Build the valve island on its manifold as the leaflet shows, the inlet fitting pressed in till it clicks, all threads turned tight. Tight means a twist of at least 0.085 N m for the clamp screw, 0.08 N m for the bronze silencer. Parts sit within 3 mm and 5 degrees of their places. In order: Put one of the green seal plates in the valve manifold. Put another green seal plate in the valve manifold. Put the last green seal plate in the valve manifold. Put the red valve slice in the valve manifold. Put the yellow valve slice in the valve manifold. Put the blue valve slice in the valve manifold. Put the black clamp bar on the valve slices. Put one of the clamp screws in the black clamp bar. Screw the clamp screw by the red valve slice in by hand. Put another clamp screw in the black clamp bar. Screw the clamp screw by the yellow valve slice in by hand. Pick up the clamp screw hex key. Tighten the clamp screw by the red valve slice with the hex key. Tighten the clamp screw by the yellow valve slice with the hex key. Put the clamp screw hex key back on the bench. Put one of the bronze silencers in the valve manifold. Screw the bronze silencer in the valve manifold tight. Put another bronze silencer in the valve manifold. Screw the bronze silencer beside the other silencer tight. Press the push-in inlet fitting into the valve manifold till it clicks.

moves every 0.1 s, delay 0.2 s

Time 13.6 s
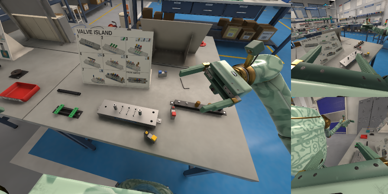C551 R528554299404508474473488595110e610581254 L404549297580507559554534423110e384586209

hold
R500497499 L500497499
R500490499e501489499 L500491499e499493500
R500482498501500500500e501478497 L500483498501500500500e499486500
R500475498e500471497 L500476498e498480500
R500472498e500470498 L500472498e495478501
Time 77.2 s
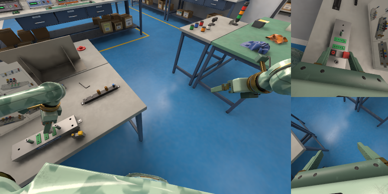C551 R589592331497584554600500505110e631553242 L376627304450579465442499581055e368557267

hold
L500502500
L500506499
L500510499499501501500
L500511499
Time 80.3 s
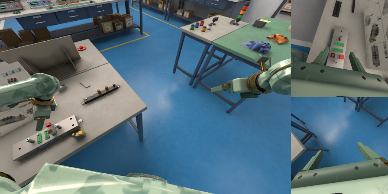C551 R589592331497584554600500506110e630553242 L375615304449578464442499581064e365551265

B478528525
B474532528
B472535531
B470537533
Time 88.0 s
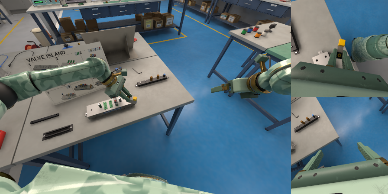C551 R589592331497584554600500505110e631553242 L477612336549587489466508406017e393556300

L487501495517535508500
L488500496517535506500
L488500497516536505500
L488500497514537504500
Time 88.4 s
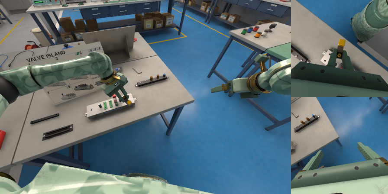C551 R589592331497584554600500505110e631553242 L472612335531595492424520439017e393555301

L488500497513538503500
L488500498511538503500
L487500498509538504500
L487500499509539506500
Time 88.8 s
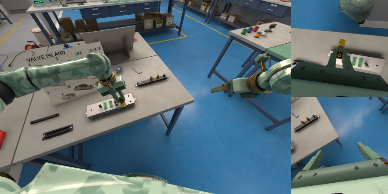C551 R589592331497584554600500505110e631553242 L467612334524597497403523491017e391555299

L486500500509538508500
L486500501509538510500
L486500502509537511500
L486499502509536510500
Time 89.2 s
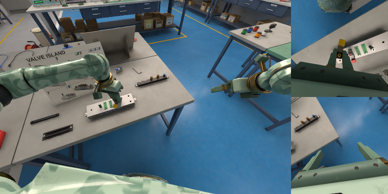C551 R589592331497584554600500505110e631553242 L461612334513599500412512547017e391555299

L485499503509537510500
L485499503509537510500
L486499504507538510500
L487498504505538510500
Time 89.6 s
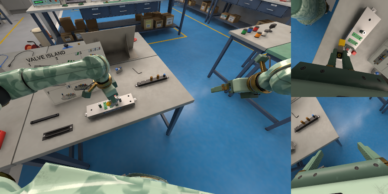C551 R589592331497584554600500505110e631553242 L455612335501599510449492586017e390555297

L487498504503538511500
L486498503502537512500
L485498504502536514500
L485498505502536517500
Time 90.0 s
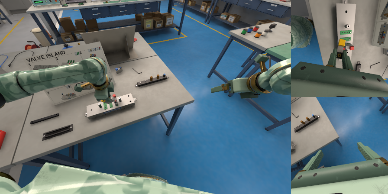C551 R589592331497584554600500505110e631553242 L450612337494598518503482598017e387555296

L485498505503535519500
L486497506504534520500
L486496507507534520500
L486500507510534519500
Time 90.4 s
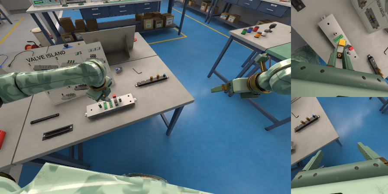C551 R589592331497584554600500505110e631553242 L443611339482594528555486582017e387555295

L487506507512532518500
L490518507511527514500
L495532504507517508500
L498538501504508503500
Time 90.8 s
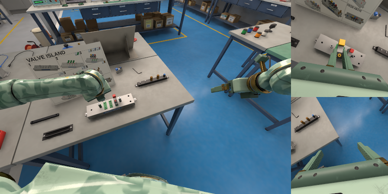C551 R589592331497584554600500506110e631553242 L438613342476582552589497546017e383558290

L500533500
L500522499
L500510499
hold
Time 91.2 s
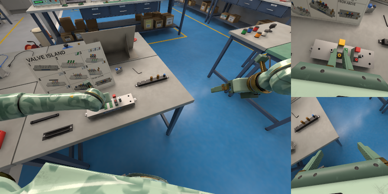C551 R589592331497584554600500505110e631553242 L437627343479579558593499536017e384564288

hold
L500504500
L500508500500499500500
L500512500
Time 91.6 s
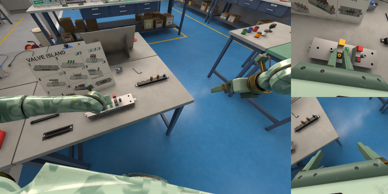C551 R589592331497584554600500505110e631553242 L437629343479579558593499536017e384564288

L500511500
L500507499
hold
hold
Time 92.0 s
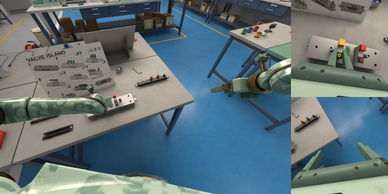C551 R589592331497584554600500505110e631553242 L437633343478579558593499537017e385566288

L500500500500500500510
L500500500500500500505
hold
hold
hold
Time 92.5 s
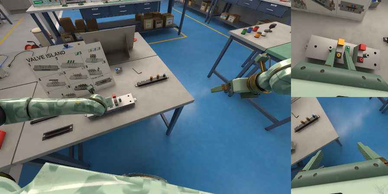C551 R589592331497584554600500505110e631553242 L437633343478579558593499537022e385566288

hold
L500494500
L500483500
L500472499
L500465499e493483502
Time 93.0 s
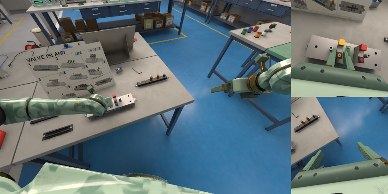C551 R589592331497584554600500505110e631553242 L437631343478579558593499537022e385565288

L500466500
L500473500
L499484500
L500493500
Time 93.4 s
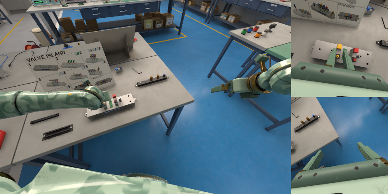C551 R589592331497584554600500505110e631553242 L437618343478579558593499536022e382559289

L500498500
hold
hold
B501500499
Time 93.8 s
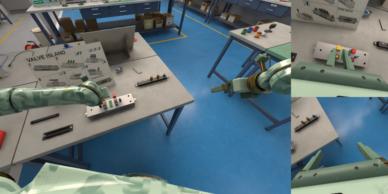C551 R589592331497584554600500505110e631553242 L437615343478579558593499537022e382559289

B504501496
B509501490
B513502485
B517502481
B521502476
